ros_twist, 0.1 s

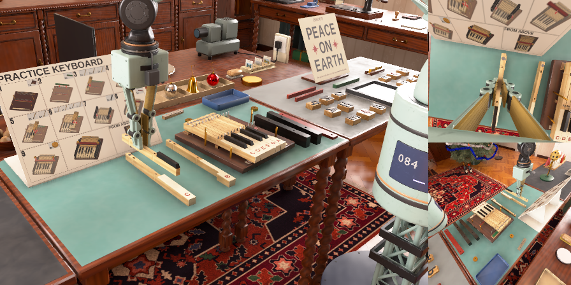R 689 -501 103, 3 -1 -100, -100 -2 -3, 11. Base. Camera 1239 386 624, -60 -66 -45, -75 66 3

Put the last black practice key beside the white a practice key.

twist: {linear: {x: -0.232, y: -0.014, z: 0.031}, angular: {x: 0.00, y: 0.00, z: 0.00}}
gripper: {position: 0.000}
cmd_vel: {linear: {x: 0.000, y: 0.000}, angular: {z: 0.00}}
